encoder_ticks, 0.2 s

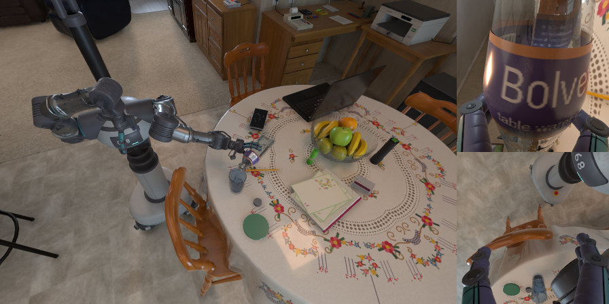R joints 144 -5 79 56 -36 -108 -88, 265 40 267, 0 0 -100, -89 46 0, 83, tips 0 -50 96, 8 49 97, -8 49 97. L joints 117 -13 -55 117 17 54 44, 383 457 131, 69 72 -1, -1 0 -100, 49, tips 0 30 95, 8 -29 97, -8 -31 96. Torso joints 146. Camera 790 138 764, -56 26 -78, 40 92 2
3686,1992,2951,2684,1636,823,1047,83,0,-50,96,8,49,97,-8,49,97,3377,1895,1427,3374,2238,2661,2551,49,0,30,95,8,-29,97,-8,-31,96,146

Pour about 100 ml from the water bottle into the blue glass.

3686,1993,2952,2685,1636,823,1047,83,0,-50,96,8,49,97,-8,49,97,3378,1894,1427,3375,2237,2660,2551,34,0,-12,72,8,9,82,-8,7,83,146
